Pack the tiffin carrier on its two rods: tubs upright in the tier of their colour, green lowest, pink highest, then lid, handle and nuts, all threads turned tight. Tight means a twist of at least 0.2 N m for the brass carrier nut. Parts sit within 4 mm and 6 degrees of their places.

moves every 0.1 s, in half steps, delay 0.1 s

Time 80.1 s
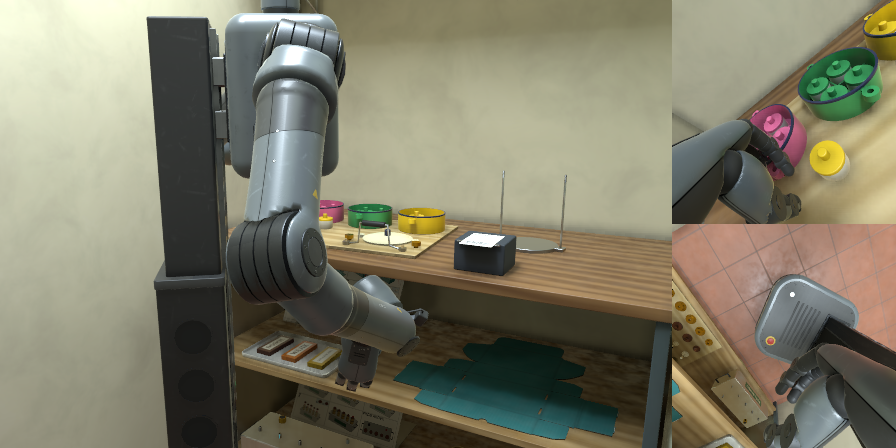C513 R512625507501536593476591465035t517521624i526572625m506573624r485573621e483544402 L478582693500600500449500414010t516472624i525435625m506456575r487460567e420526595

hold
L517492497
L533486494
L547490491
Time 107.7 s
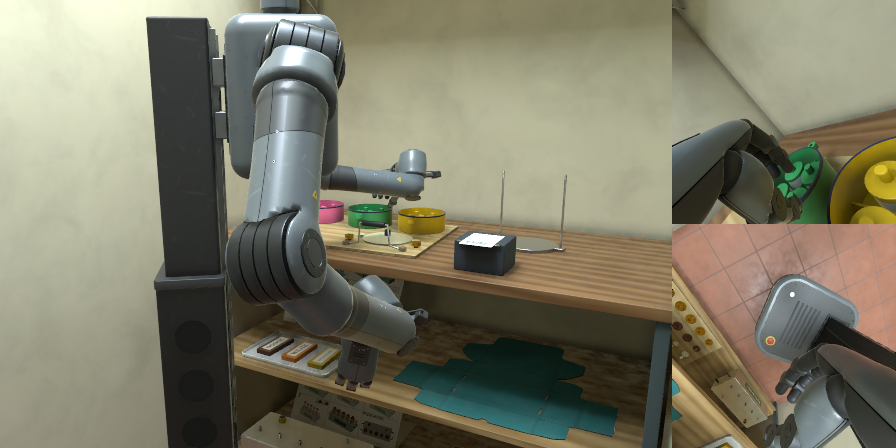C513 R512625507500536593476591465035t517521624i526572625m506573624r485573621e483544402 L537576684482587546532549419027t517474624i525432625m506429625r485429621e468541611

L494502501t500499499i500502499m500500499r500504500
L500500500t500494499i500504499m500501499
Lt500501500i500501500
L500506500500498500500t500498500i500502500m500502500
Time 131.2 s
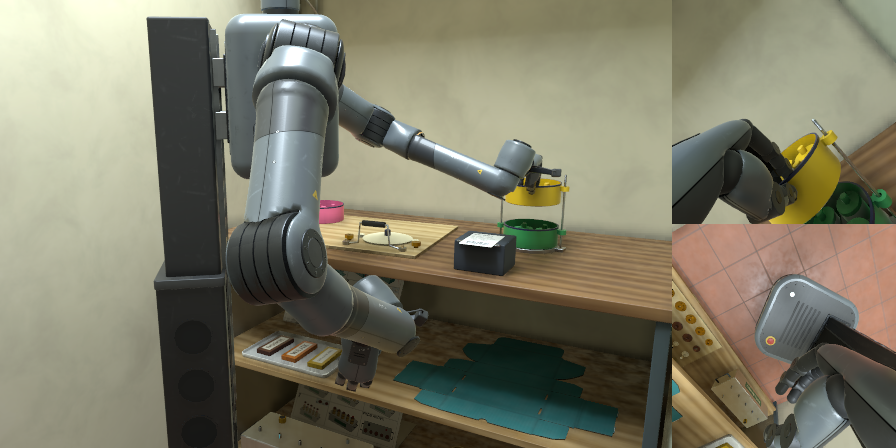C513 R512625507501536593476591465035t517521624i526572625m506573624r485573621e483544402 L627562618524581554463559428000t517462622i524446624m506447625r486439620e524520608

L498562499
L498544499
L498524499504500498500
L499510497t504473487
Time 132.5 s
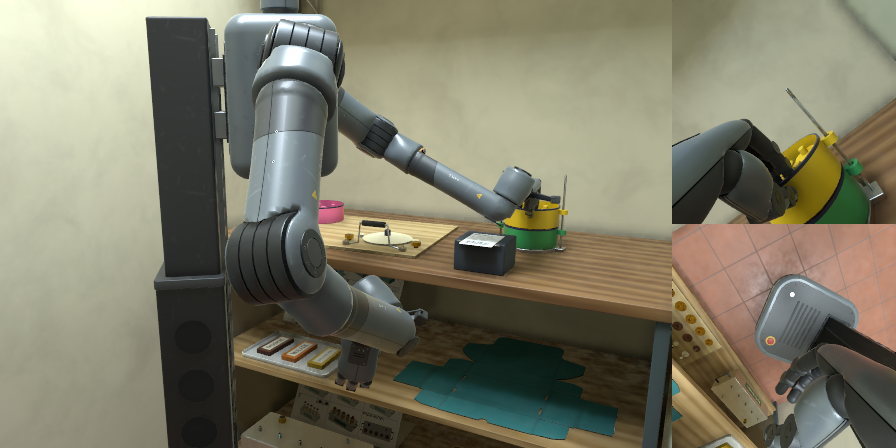C513 R512625507501536593476591465035t517521624i526572625m506573624r485573621e483544402 L627573617524580554464559428004t517464622i524442625m506444625r486436621e525524604

Lt500509500i501492499m500490499r499493500
Lt500510501i501491500
Lt500506501i501494500m500494500r500497500
Lt500501501i500499500r500501500
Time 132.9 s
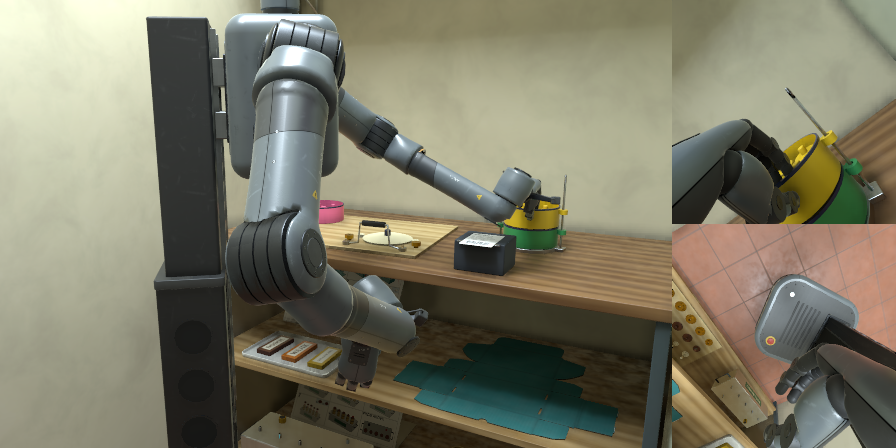C513 R512625507501536593476591465035t517521624i526572625m506573624r485573621e483544402 L627574617524580554464560428021t517472623i525435624m506435624r485430621e525524603

L500484500i500501500r500503500
L499460502r500504500
L478452507499496502500t500499500
L439468515497488501500r500502500e468486541
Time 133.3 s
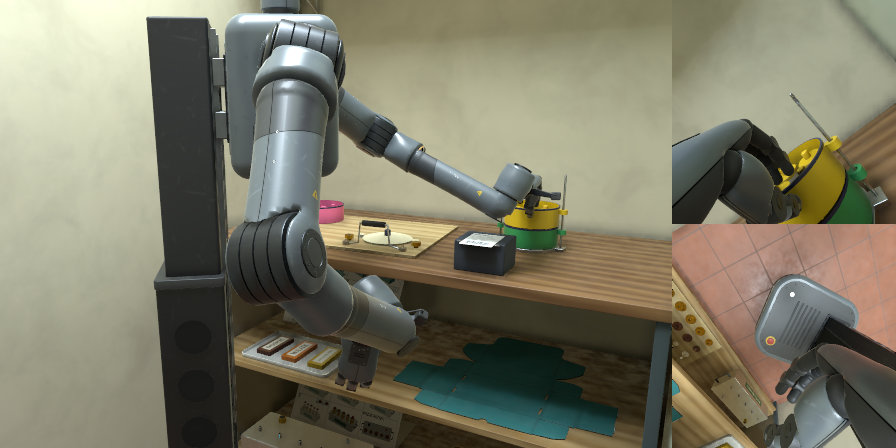C513 R512625507501536593476591465035t517521624i526572625m506573624r485573621e483544402 L626568618524580554464560428021t517472624i525435624m506435624r486433621e523522607

L412486523498482499500
L403500526498480499500
L402508530497478501500
L405510537499478502500e446498533
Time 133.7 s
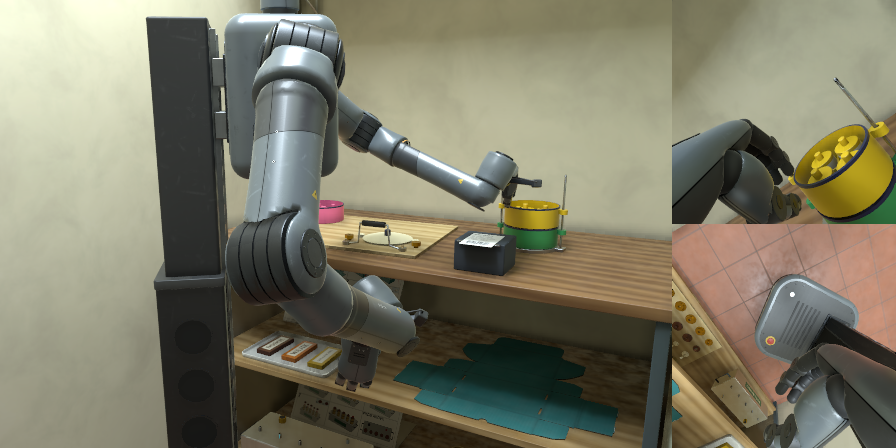C513 R512625507501536593476591465035t517521624i526572625m506573624r485573621e483544402 L607565622518581555474558423020t517472624i525435624m506435624r486435621e511522616

L408510544499478502500e446492533
L410510550499478502500e445490531
L413510557498478499500e444486530
L417510565498478499500
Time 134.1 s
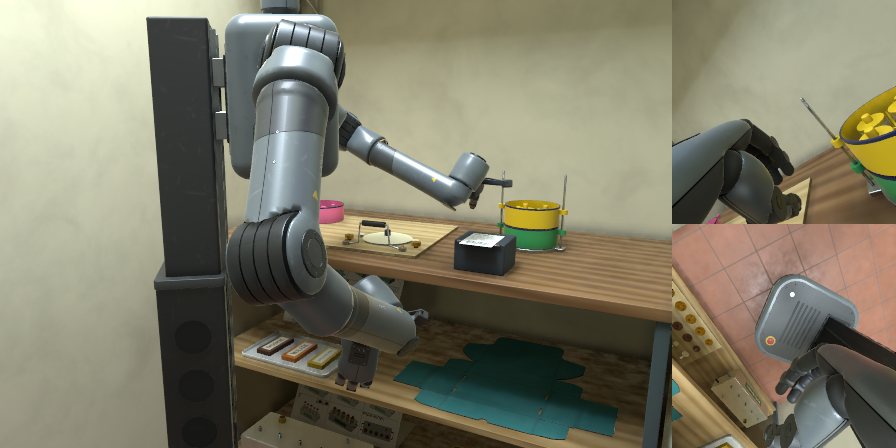C513 R512625507500536593476591465035t517521624i526572625m506573624r485573621e483544402 L587567632509582557486557419020t517472624i525435624m506435624r486435621e499519623

L421510570499478502500
L421510570499478502500
L422508568498478499500
L421508570498478499500e453468519
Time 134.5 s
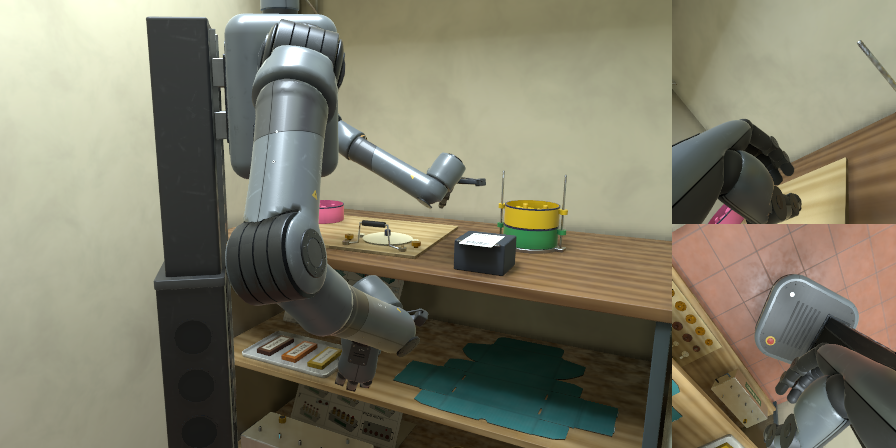C513 R512625507501536593476591465035t517521624i526572625m506573624r485573621e483544402 L569569647500583556500556417020t517472624i525435624m506435624r486435621e486515628

L422508568499480502500e457464517
L424508569499480502500e459464514
L424508569498478499500
L422508568498478499500
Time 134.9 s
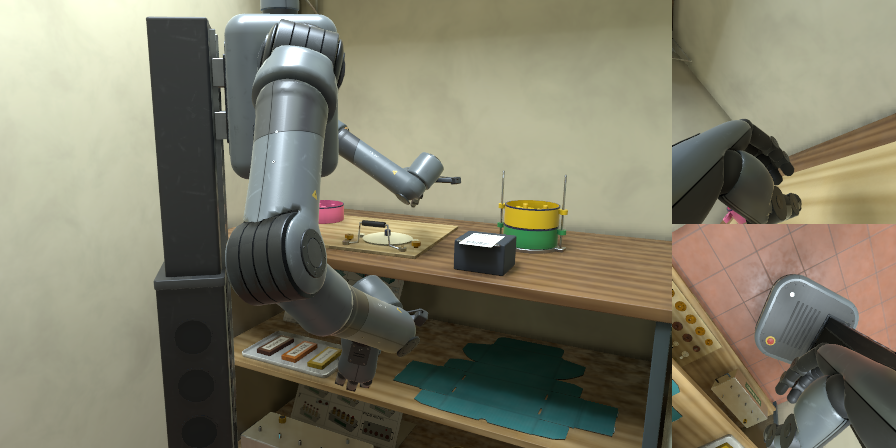C513 R512625507501536593476591465035t517521624i526572625m506573624r485573621e483544402 L549571664491584554515555418020t517472624i525435624m506435624r486435621e477507631

L421508570497480501500
L421508570499480502500
L422508568500480500500
L424508569498480499500
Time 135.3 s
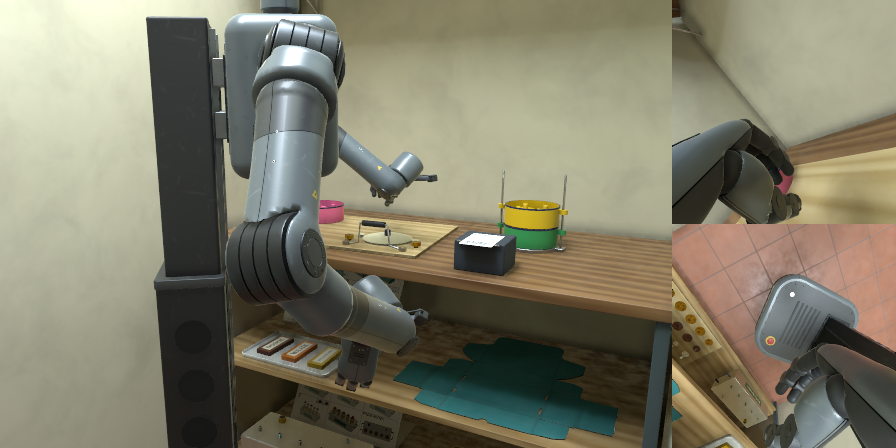C513 R512625507501536593476591465035t517521624i526572625m506573624r485573621e483544402 L534573677484584551526554420020t517472624i525435624m506435624r486435621e470499632

L424506569498478499500e484464502
L422508568497478501500
L422508568499480502500
L423508567500480500500
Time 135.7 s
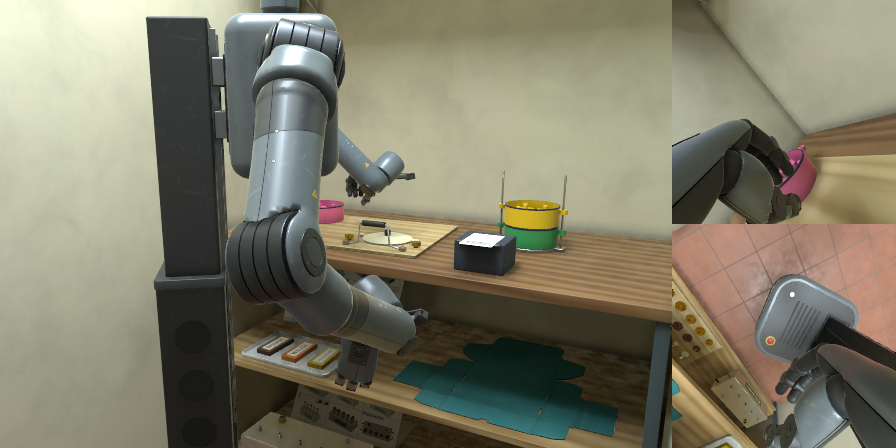C513 R512625507501536593476591465035t517521624i526572625m506573624r485573621e483544402 L516575692477585547538552424020t517472624i525435624m506435624r486435621e467493632

L434504559498482499500
L451504544498488499500
L468502529500492500500
L475502519500494500500
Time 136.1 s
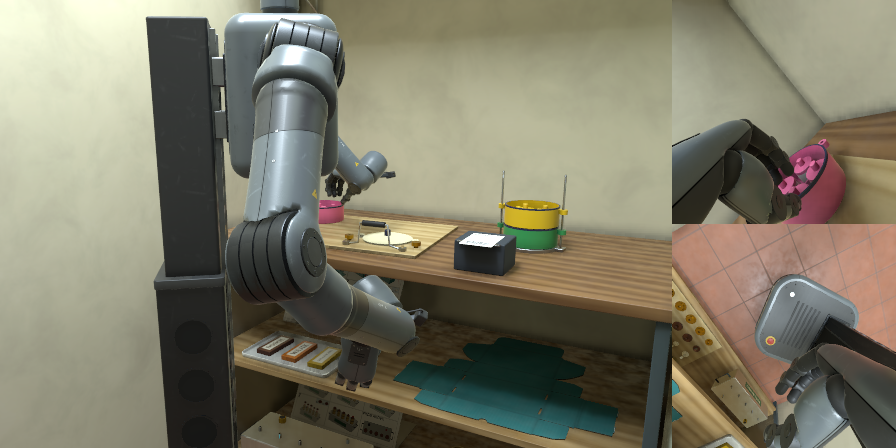C513 R512625507501536593476591465035t517521624i526572625m506573624r485573621e483544402 L503577704472586543547551428020t517472624i525435624m506435624r486435621e465492632

L484502513500496500500
hold
hold
hold
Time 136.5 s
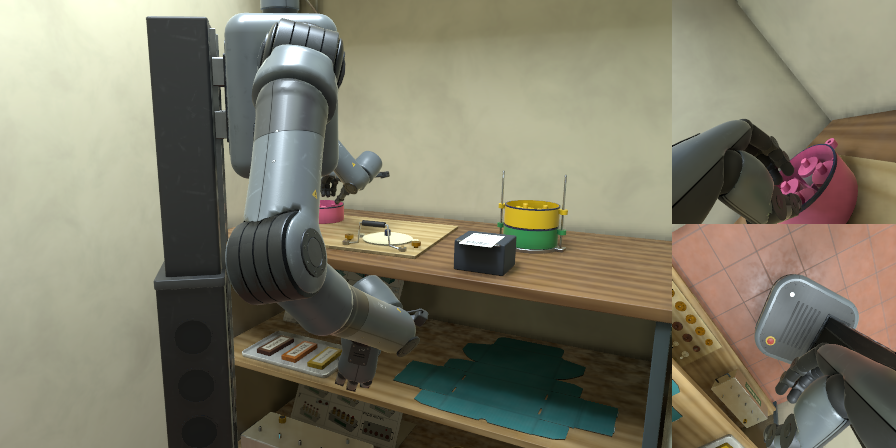C513 R512625507501536593476591465035t517521624i526572625m506573624r485573621e483544402 L500577706471586542549551429020t517472624i525435624m506435624r486435621e465493632

hold
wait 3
L503500499
Le489518498
Le473534494
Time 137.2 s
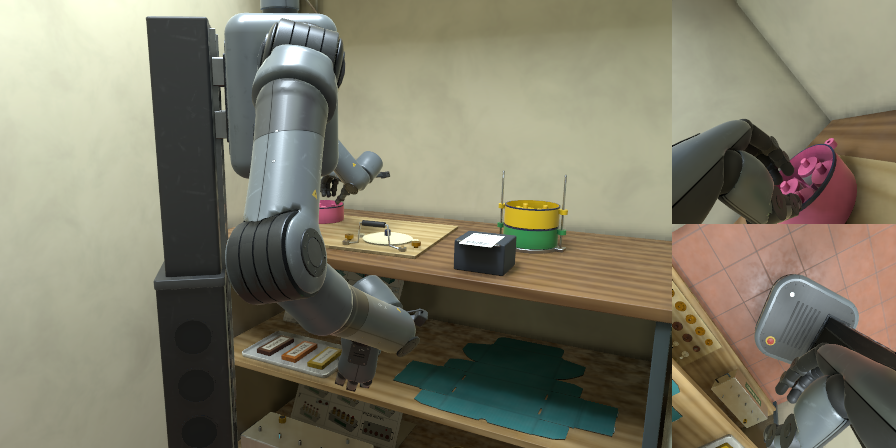C513 R512625507501536593476591465035t517521624i526572625m506573624r485573621e483544402 L501577706471586542549551429020t517472624i525435624m506435624r486435621e464494632

L497502501e470542491
L498502499e475544490
Le479544488
Le477550484
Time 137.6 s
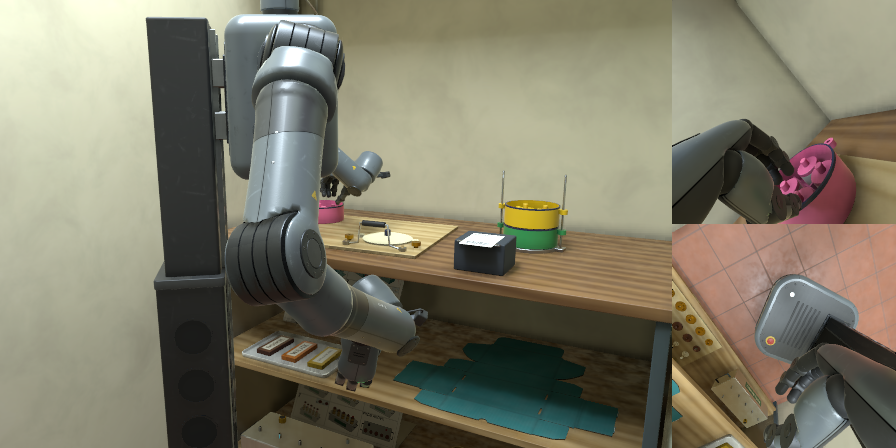C513 R512625507501536593476591465035t517521624i526572625m506573624r485573621e483544402 L501577706471586542549551429020t517472624i525435624m506435624r486435621e458504630

Le483544486
hold
hold
hold
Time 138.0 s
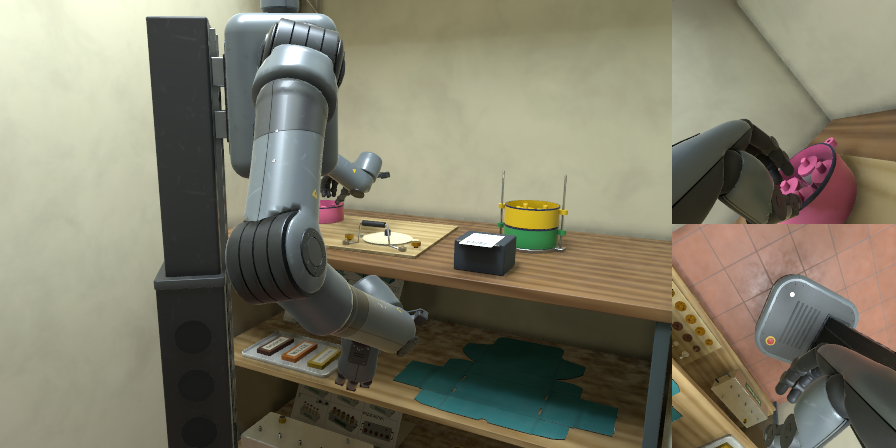C513 R512625507501536593476591465035t517521624i526572625m506573624r485573621e483544402 L500577706471586542549551430020t517472624i525435624m506435624r486435621e456509628

L506518499
L508534498
L506540499502502501500
L503534499
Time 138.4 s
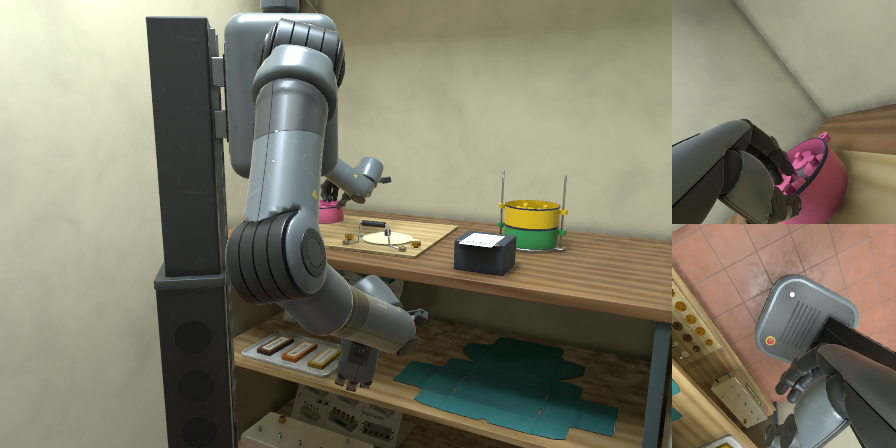C513 R512625507501536593476591465035t517521624i526572625m506573624r485573621e483544402 L502583706471586543549552430020t517472624i525435624m506435624r486435621e458514627

L500520500500500500500
hold
hold
hold
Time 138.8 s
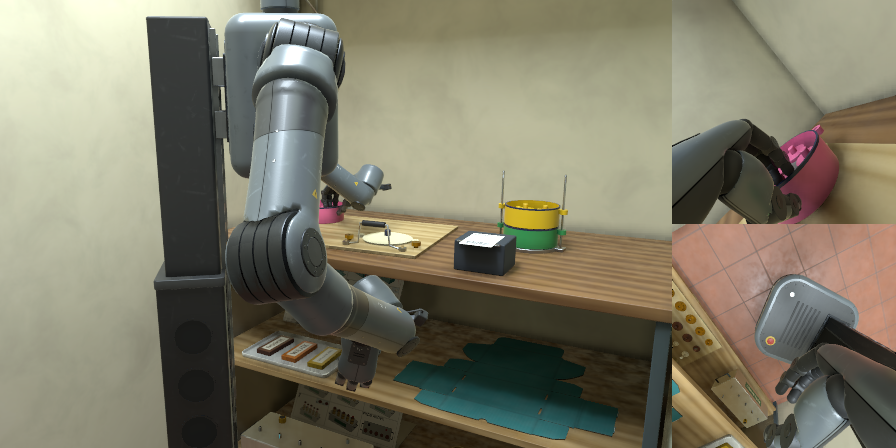C513 R512625507501536593476591465035t517521624i526572625m506573624r485573621e483544402 L501586706471586543549552430020t517472624i525435624m506435624r486435621e459516626

Lt500495500i500504500m500505500r500505500
hold
L500500500i500504500m500505500r500500501
Lt500496500i500504500m500505500r500499500
Lt500496500i500504500m500505500
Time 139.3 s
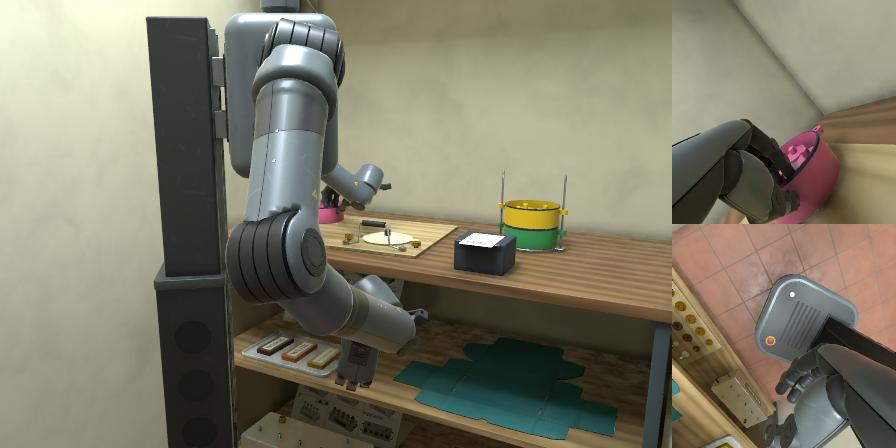C513 R512625507501536593476591465035t517521624i526572625m506573624r485573621e483544402 L501585706471586543549552430011t517467624i525439624m506440624r486436622e459516626

Lt500496500i500504500m500505500
Lt500496500i500501500m500500499
Lt500496500i500499500m500499499
Lt500495500
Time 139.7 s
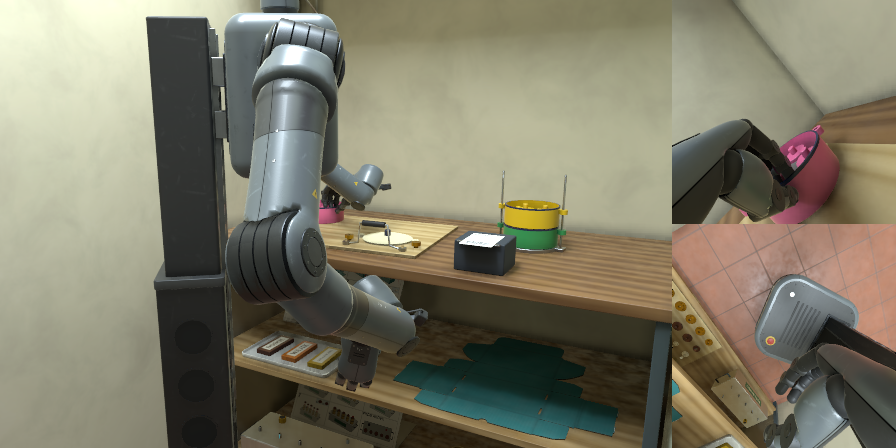C513 R512625507501536593476591465035t517521624i526572625m506573624r485573621e483544402 L501586706471586543549552430004t517463624i525442625m506443625r486436621e459516626

Lt500494498i500505499m500504499r500502499
Lt502483492i499513495m500508497r500504499
Lt504472485i498519492m500512495r500506498
L500484500t505470484i498519491m500511495
L500458500500502500500
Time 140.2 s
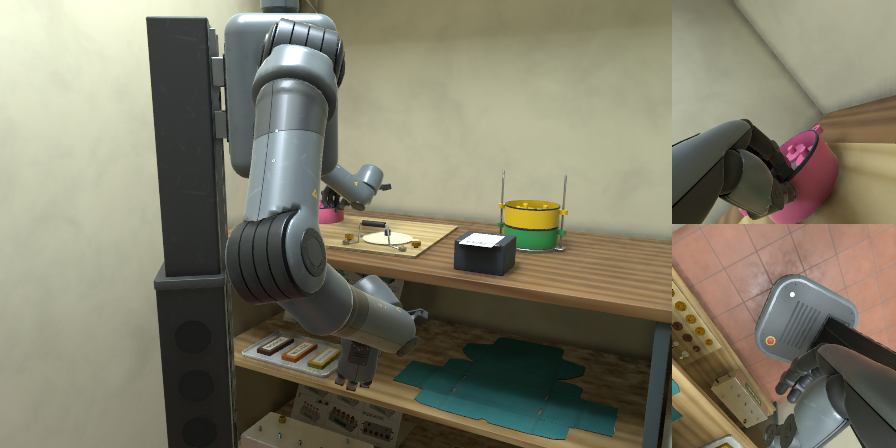C513 R512625507501536593476591465035t517521624i526572625m506573624r485573621e483544402 L501585706471586542549551429000t517459622i524444624m506444624r486437621e459515627

L500426500500504500500
L499400497502506501500e469422513
L516398484502512501500t504472485m500512493e473420511
L544416464502520501500e482436505
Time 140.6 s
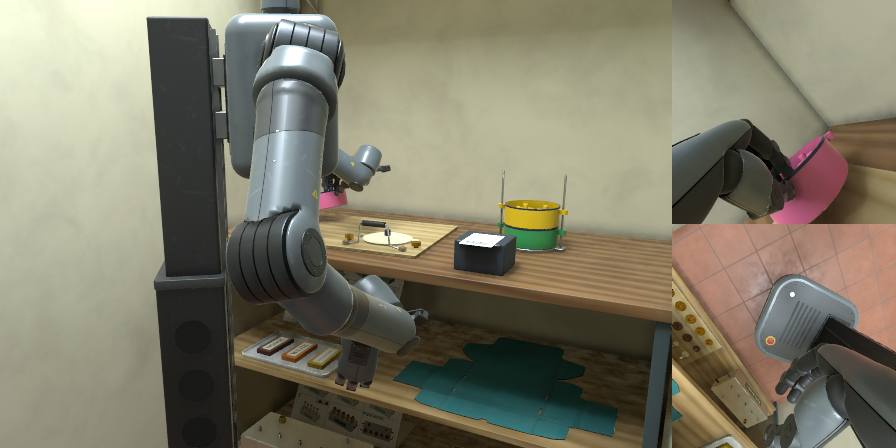C513 R512625507501536593476591465035t517521624i526572625m506573624r485573621e483544401 L504565704475586544543551425000t517458622i524442624m506443625r486439620e453501629

L567436451502528501500e495452504
L578448446502532501500
L580456443502534501500
L579458440502536501500
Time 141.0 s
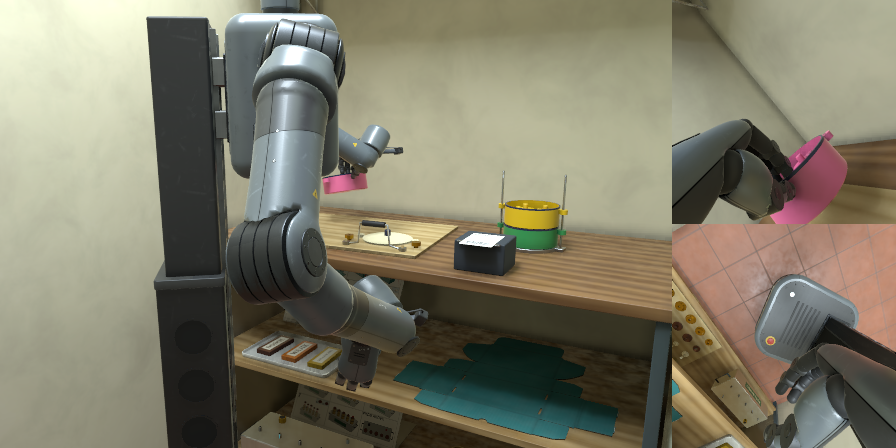C513 R512625507501536593476591465035t517521624i526572625m506573624r485573621e483544402 L520555694485586549525551418000t517458622i524442624m506443625r486439620e452492629

L578458442503536499500t505473486i498520491m500513492e505476503
L578458442503534499500e512476503
L581458441500534500500e515480503
L581458441500536500500e515480503
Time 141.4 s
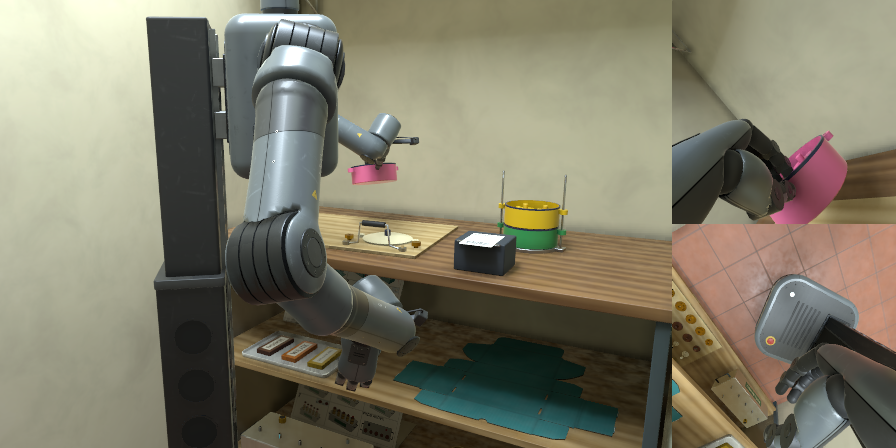C513 R512625507501536593476591465035t517521624i526572625m506573624r485573621e483544401 L540546679500586551499551414000t517458622i524442624m506443625r486439620e454488630

L578458442503536499500e518482502
L578456442503534499500e521478505
L578458442501534498500e522482503
L580458443501536498500e525474502
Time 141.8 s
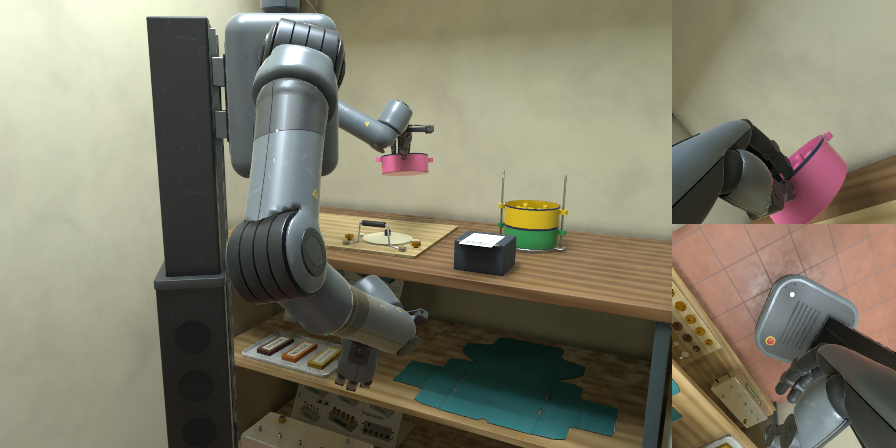C513 R512625507501536593476591465035t517521624i526572625m506573624r485573621e483544402 L556538668512586550480551417000t517458622i524442625m506442625r486439620e458483631

L581462441500536500500e530470501
L581466441501536498500e540456498
L584474441501538498500e551440493
L584482441501538498500t505474487m500514492r500502500e568410478
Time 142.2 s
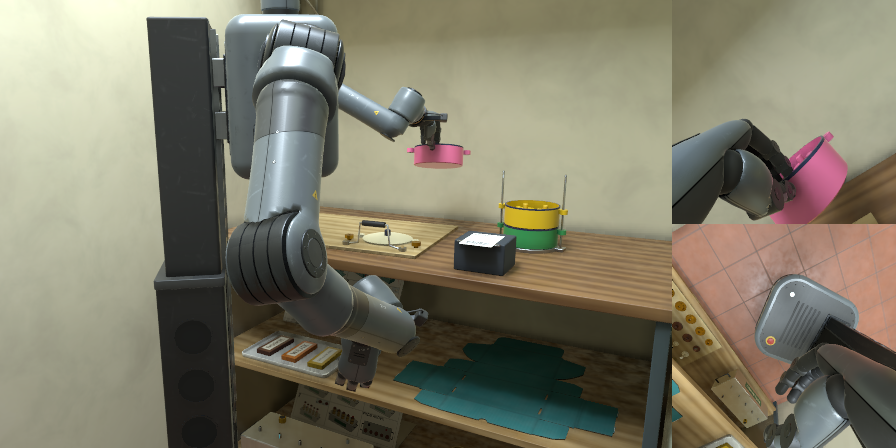C513 R512625507501537593476591465035t517521624i526572625m506573624r485573621e483544402 L575532655525586544457551425000t517458622i524442625m506443625r486439620e467473630

L584488444502536497500e581400466
L584492444502536497500
L586498440501538498500
L585498442501538498500
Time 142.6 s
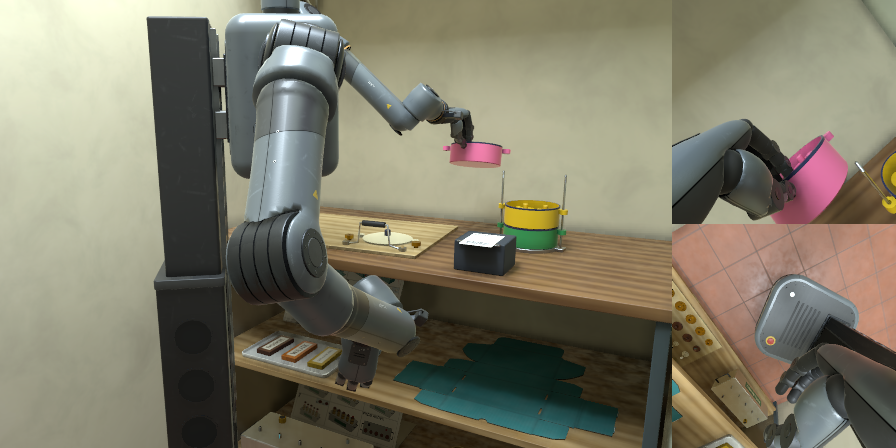C513 R512625507501536593476591465035t517521624i526572625m506573624r485573621e483544402 L594531642536586536438551441000t517458622i524442625m506443625r486439620e485455622

L584502444499538497500
L583506445499536497500
L574506451499532497500
L557506462499526497500
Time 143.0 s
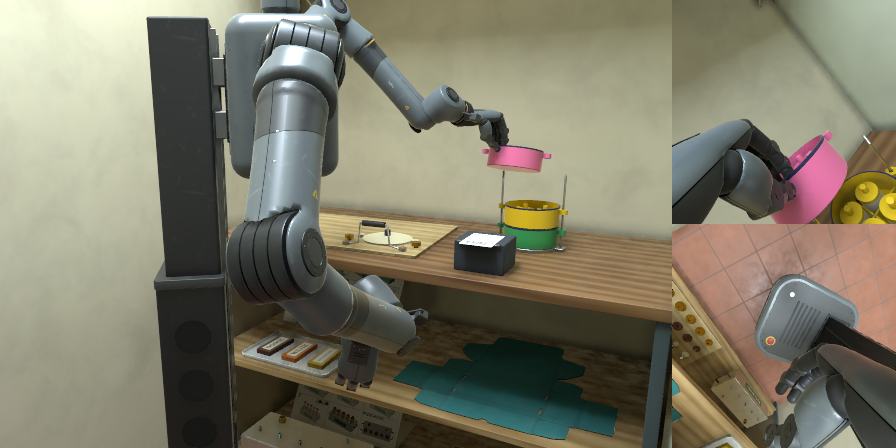C513 R512625507501537593476590465035t517521624i526572625m506573624r485573621e483544402 L613534629544586524424550459000t517458622i524442625m506443625r486439620e499454617

L536502476501516498500
L512496493502506497500
L499492502
L496494502m500515491
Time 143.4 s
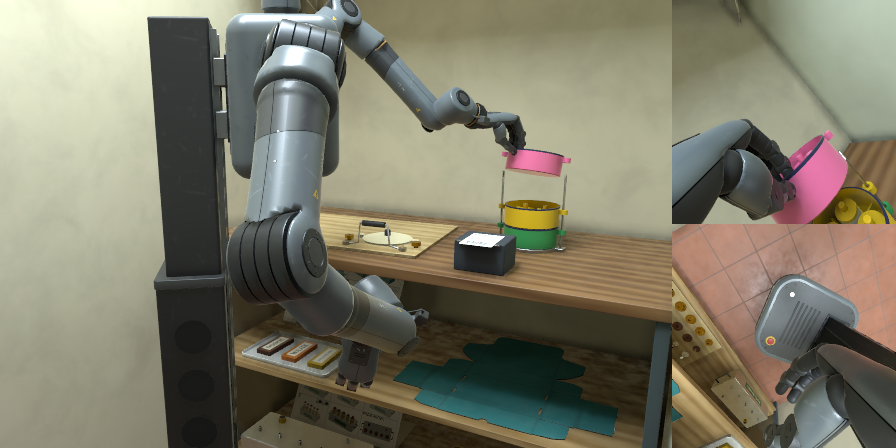C513 R512625507501536593476591465035t517521624i526572625m506573624r485573621e483544402 L617535626546586521421551465000t517458622i524442625m506443625r486439620e502455616

L497496501499500497500
hold
hold
hold
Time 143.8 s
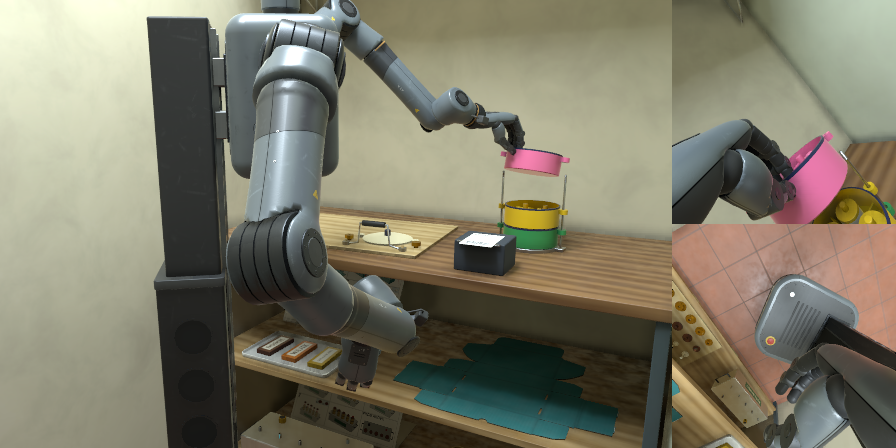C513 R512625507501536593476591465035t517521624i526572625m506573624r485573621e483544402 L617535626546586521422551465000t517458622i524442625m506443625r486439620e502455616

hold
L498494499
L498494499502500497500
hold
hold
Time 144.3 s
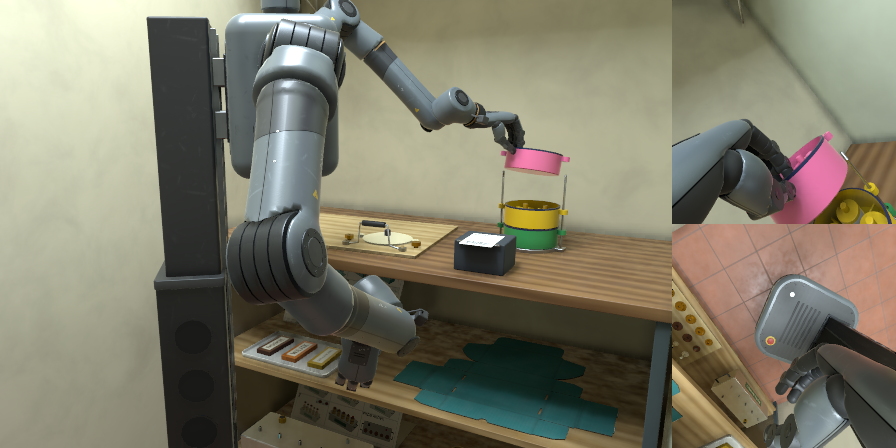C513 R512625507501536593476591465035t517521624i526572625m506573624r485573621e483544402 L617534626547586521422552465000t517458622i524442625m506443625r486439620e502455616

hold
R498502499
R498508499e500508500 Le497500498
R500514500e500516500 Lt505475488i498521490m500516491e492506497
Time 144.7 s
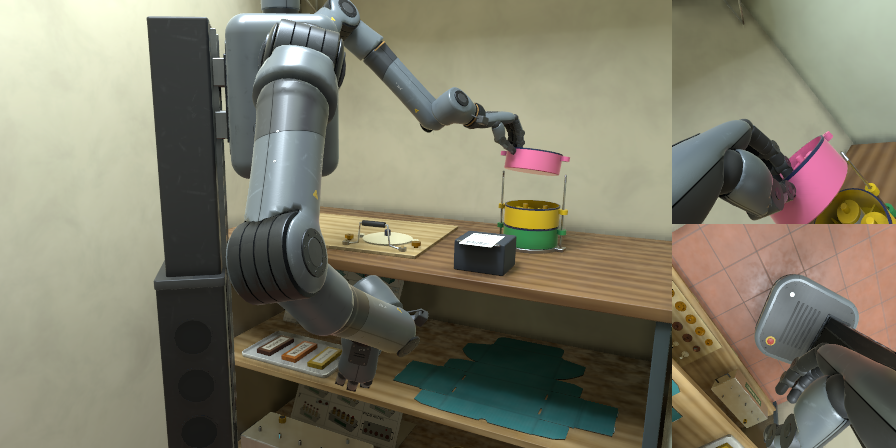C513 R512626507500536593476590465035t517521624i526572625m506573624r485573621e483544402 L617534626547586521422552465000t517458622i524442625m506443625r486439620e502455616

R500520500e500522500 Le487512501
R500524500e500526500 L498494499e484514502
R498528499e500530500 Le484516499
R498532499e500534500 Le484520499
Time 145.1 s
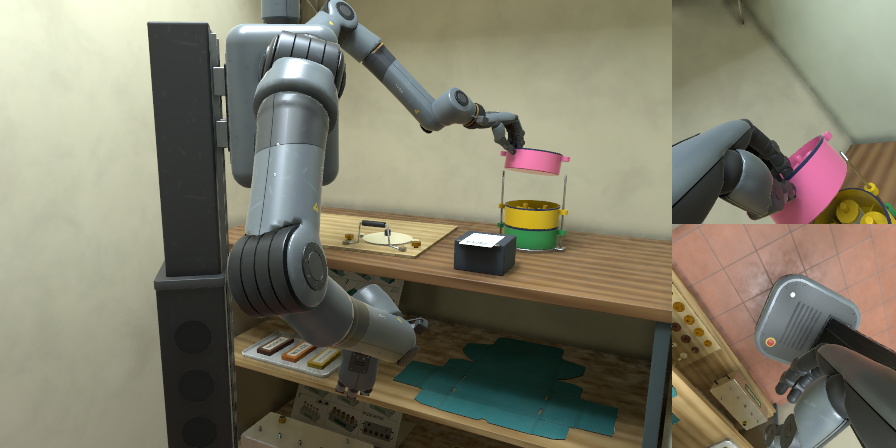C513 R512632507501536593476591465035t517521624i526572625m506573624r485573621e483550402 L617534626547586521422552465000t517459622i524443624m506443625r486439620e499458615

R498536499e500536500 Le483522500
R500538500e500538500 Le482522498
R500540500e500540500 Le482524498
R500542500e500540500 Le483524496
